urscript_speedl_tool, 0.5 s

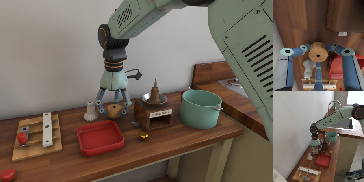R -66 348 591, 0 100 -1, -7 -1 -100, 50, tips 0 -33 146, 28 16 146, -29 16 146. Base. Camera 381, 1 42 91, 100 -3 0

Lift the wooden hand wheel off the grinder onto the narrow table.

speedl(in_tool([-0.001, 0.000, 0.022, -0.01, 0.00, -0.03]), a=5)
rq_move(190)
set_thumb([0.000, -0.027, 0.009])
set_index([0.034, 0.020, 0.017])
set_middle([-0.034, 0.020, 0.013])
set_base([0.000, 0.000, 0.000])
